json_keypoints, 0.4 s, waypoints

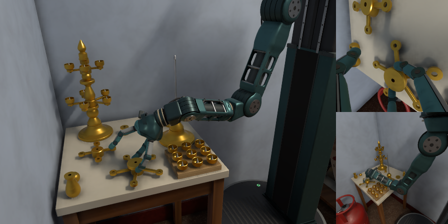R 638 68 764, 55 -2 -84, -78 34 -52, 85, tips 0 -78 153, 12 7 155, -53 30 152. Base. Camera 717 812 1252, -24 -88 -41, -96 28 -3
{"arm": {"points": [571.9, 69.9, 864.8, 678.6, 49.9, 791.6, 596.7, 86.1, 737.3], "thumb": [0.0, -77.7, 152.5], "index": [11.5, 6.7, 155.3], "middle": [-52.8, 30.5, 152.5]}, "base": [0.0, 0.0, 0.000]}

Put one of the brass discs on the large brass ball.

{"arm": {"points": [572.1, 69.8, 877.6, 673.1, 52.5, 800.6, 603.0, 83.5, 754.0], "thumb": [0.0, -77.9, 152.5], "index": [1.5, 1.2, 150.5], "middle": [-37.1, 21.7, 152.3]}, "base": [-0.1, 0.0, 0.000]}
